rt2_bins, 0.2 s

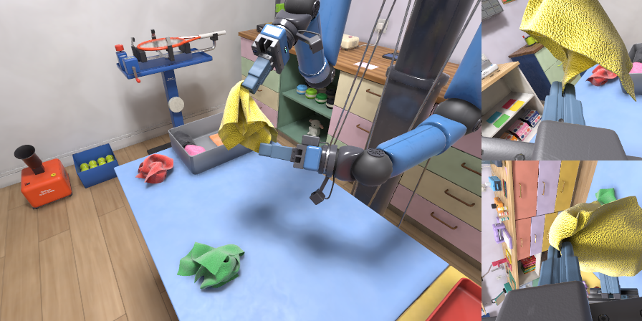R 527 -51 381, 79 19 -59, -51 -33 -79, 2. L 540 22 255, 59 -81 -2, -68 -48 -56, 2. Base. Camera 850 402 607, -42 -66 -62, -83 56 -3

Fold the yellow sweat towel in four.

0 128 127 127 125 128 130 242 128 137 137 150 122 137 255 128 128 128
